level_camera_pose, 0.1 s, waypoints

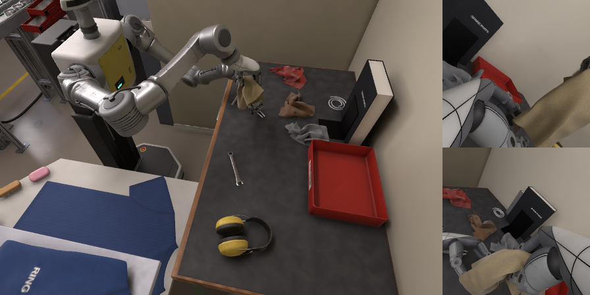R 87 598 755, 0 100 0, 99 0 15, 0, tips 19 50 132, 25 60 135, 6 58 134, -11 56 130. L 108 735 799, -33 14 -94, -94 0 33, 26, tips 15 -30 134, 25 -73 135, 6 -71 135, -11 -71 132. Base. Camera 1820, -1 78 62, 100 1 0
R522649439500600500599500515000t500500500i500500500m500500500r500500500 L527684450467514406406500533026t500500500i500500500m500500500r500500500 B500500500

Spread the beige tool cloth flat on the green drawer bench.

R522649439500600500599500516001t501513493i497489496m500497498r500499500 L527684450467514406406500533017t501495500i500506500m500507500r500508500 B499500500
